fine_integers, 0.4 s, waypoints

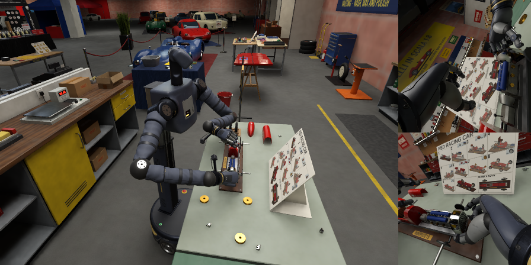R 465 -175 93, -21 79 -57, 96 27 2, 46, tips 15 5 124, 15 88 125, 6 44 73, -10 41 64, -21 38 58. L 442 -34 182, 81 9 -58, -49 65 -58, 44, tips 15 -6 125, 15 -87 126, 6 -43 74, -10 -40 66, -21 -40 59. Base. Camera 728 -1092 892, -39 78 -49, 90 43 -3
46494,-17487,9336,-13740,-18222,-7340,4614,1513,472,12429,1460,8821,12546,600,4352,7331,-996,4100,6412,-2122,3842,5784,44181,-3409,18246,-9635,19882,-3798,4369,1513,-642,12455,1495,-8684,12561,633,-4340,7375,-975,-4026,6582,-2104,-3954,5927,0,0,0

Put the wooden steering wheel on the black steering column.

47593,-21576,12289,-13746,-18225,-7352,4597,1508,484,12431,1448,8878,12540,601,4319,7448,-995,4009,6573,-2106,3946,5937,44171,-3419,18250,-9635,19881,-3799,4393,1475,-655,12456,1496,-8697,12561,634,-4340,7384,-980,-4066,6541,-2162,-3964,5886,1,1,-1
